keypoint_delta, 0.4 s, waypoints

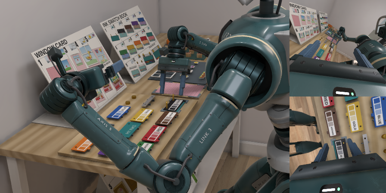R 71 567 1447, -16 90 -40, -93 0 37, 61. L -131 341 1028, 31 7 95, 90 -33 -27, 110. Base. Camera 652, -2 37 93, 100 5 0

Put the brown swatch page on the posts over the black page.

R477506416508505508499505511 L500500500 B500500500
